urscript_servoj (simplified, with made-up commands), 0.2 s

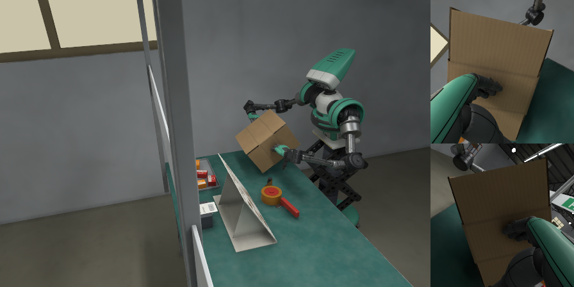R joints 44 49 -29 99 119 -73 -68, 475 -121 154, 5 51 -86, -7 86 51, 96, tips 15 -12 123, 21 103 125, 4 104 126, -12 107 122, -28 104 102. L joints 29 50 -2 92 117 -91 -74, 466 264 149, 9 -50 -86, -1 86 -51, 96, tips 15 13 123, 21 -103 125, 4 -104 125, -13 -106 121, -28 -104 102. Torso joints 221. Base. Camera 1067 1690 1021, -14 -88 -45, -98 18 -5
right: servoj([0.7750, 0.8539, -0.5099, 1.7297, 2.0683, -1.2763, -1.1894])
right: rq_move(0)
right: set_thumb([0.015, -0.012, 0.123])
right: set_index([0.021, 0.103, 0.125])
right: set_middle([0.004, 0.104, 0.126])
right: set_ring([-0.012, 0.107, 0.122])
right: set_little([-0.028, 0.104, 0.102])
left: servoj([0.5066, 0.8734, -0.0338, 1.5976, 2.0477, -1.5872, -1.2884])
left: rq_move(0)
left: set_thumb([0.015, 0.013, 0.123])
left: set_index([0.021, -0.103, 0.125])
left: set_middle([0.004, -0.104, 0.125])
left: set_ring([-0.013, -0.106, 0.121])
left: set_little([-0.028, -0.104, 0.102])
set_torso([0.221])
set_base([0.000, 0.000, 0.0000])

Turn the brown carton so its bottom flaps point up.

right: servoj([0.9524, 0.7399, -0.6091, 1.5176, 2.1061, -1.4396, -0.9596])
right: set_index([0.022, 0.113, 0.121])
right: set_middle([0.003, 0.112, 0.124])
right: set_ring([-0.013, 0.110, 0.121])
left: servoj([0.7189, 0.8481, -0.1925, 1.4242, 2.0724, -1.7035, -1.0373])
left: set_thumb([0.015, 0.012, 0.123])
left: set_index([0.021, -0.112, 0.121])
left: set_middle([0.005, -0.112, 0.123])
left: set_ring([-0.013, -0.110, 0.120])
left: set_little([-0.028, -0.105, 0.102])
